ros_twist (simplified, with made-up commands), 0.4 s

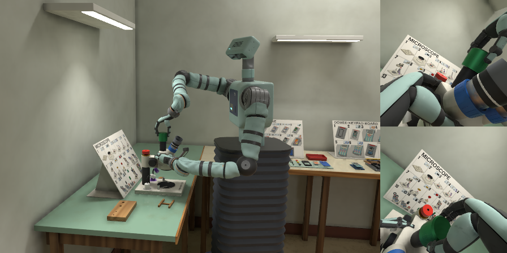R 452 27 298, 0 0 -100, 90 -44 0, 42, tips 12 11 105, 21 65 105, 5 65 106. L 437 56 190, -8 -99 -13, -99 9 -12, 72, tips 12 4 105, 20 -82 106, 5 -79 107. Base. Camera 460 1665 631, -9 -98 -17, -100 9 2

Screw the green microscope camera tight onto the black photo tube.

right_twist: {linear: {x: 0.002, y: -0.001, z: -0.001}, angular: {x: 0.01, y: 0.00, z: 0.20}}
right_gripper: {position: 0.056}
right_thumb: {thumb_x: -0.001, thumb_y: -0.025, thumb_z: -0.002}
right_index: {index_x: 0.001, index_y: 0.023, index_z: 0.000}
right_middle: {middle_x: 0.000, middle_y: 0.024, middle_z: 0.001}
left_twist: {linear: {x: 0.000, y: -0.001, z: 0.000}, angular: {x: 0.00, y: 0.00, z: 0.00}}
left_gripper: {position: 0.057}
left_thumb: {thumb_x: 0.000, thumb_y: 0.000, thumb_z: 0.000}
left_index: {index_x: 0.000, index_y: 0.000, index_z: 0.000}
left_middle: {middle_x: 0.000, middle_y: 0.000, middle_z: 0.000}
cmd_vel: {linear: {x: 0.000, y: 0.000}, angular: {z: 0.000}}
